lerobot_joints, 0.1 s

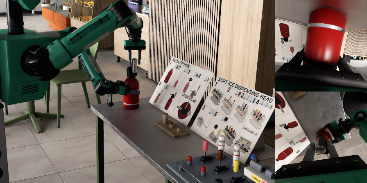R joints 122 12 -128 75 -50 73 160, 676 -75 1075, 0 0 -100, -92 40 0, 38. L joints 92 4 -127 94 12 -82 126, 696 -29 901, 97 3 -26, -3 100 0, 89. Torso joints 620. Base. Camera -663 -1929 1624, 56 77 -30, 81 -59 1
{"right_j1.pos": 122.4, "right_j2.pos": 12.2, "right_j3.pos": -128.5, "right_j4.pos": 75.2, "right_j5.pos": -50.1, "right_j6.pos": 73.3, "right_j7.pos": 159.6, "right_grip.pos": 34, "left_j1.pos": 92.0, "left_j2.pos": 3.8, "left_j3.pos": -127.3, "left_j4.pos": 94.3, "left_j5.pos": 12.1, "left_j6.pos": -82.2, "left_j7.pos": 126.4, "left_grip.pos": 81, "t1.pos": 619.9, "forward.pos": 0.0, "left.pos": 0.0, "turn_left.pos": 0.0}

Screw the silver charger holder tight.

{"right_j1.pos": 121.7, "right_j2.pos": 12.6, "right_j3.pos": -127.3, "right_j4.pos": 75.1, "right_j5.pos": -51.2, "right_j6.pos": 74.0, "right_j7.pos": 153.4, "right_grip.pos": 35, "left_j1.pos": 92.0, "left_j2.pos": 3.9, "left_j3.pos": -127.3, "left_j4.pos": 94.3, "left_j5.pos": 12.0, "left_j6.pos": -82.3, "left_j7.pos": 126.5, "left_grip.pos": 72, "t1.pos": 619.9, "forward.pos": 0.1, "left.pos": -0.1, "turn_left.pos": 0.0}
